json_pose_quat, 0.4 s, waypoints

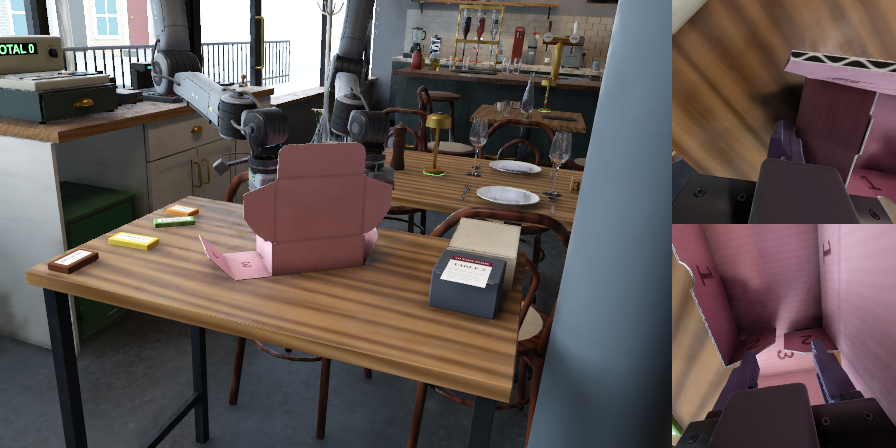R 409 -28 899, 1 0 -100, 98 20 1, 62. L 360 204 889, 20 4 -98, 19 -98 0, 0. Camera 1486 -93 1305, -92 18 -34, 17 98 5
{"right": {"position": [0.409, -0.028, 0.899], "rotation": [0.002, 0.631, 0.775, 0.002], "gripper": 0.062}, "left": {"position": [0.360, 0.204, 0.889], "rotation": [0.009, -0.991, -0.093, -0.100], "gripper": 0.000}}

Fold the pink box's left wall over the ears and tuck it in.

{"right": {"position": [0.406, -0.030, 0.893], "rotation": [0.000, 0.631, 0.776, -0.002], "gripper": 0.063}, "left": {"position": [0.360, 0.189, 0.894], "rotation": [0.010, -0.987, -0.093, -0.128]}}
